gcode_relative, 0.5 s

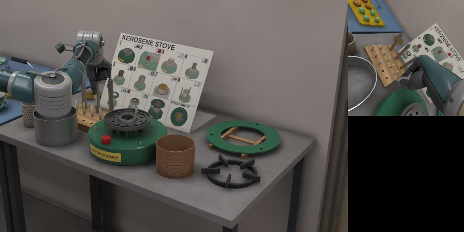R 534 -282 163, 1 0 -100, 86 51 1, 0, tips 15 34 125, 17 52 126, 6 44 67, -10 41 60, -22 41 54. Base. Camera -741 -1520 840, 75 53 -40, 58 -81 1

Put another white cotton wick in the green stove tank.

G91 G1 X3.8 Y-106.9 Z38.3 A0.6 B-1.3 C-16.3 S0.0
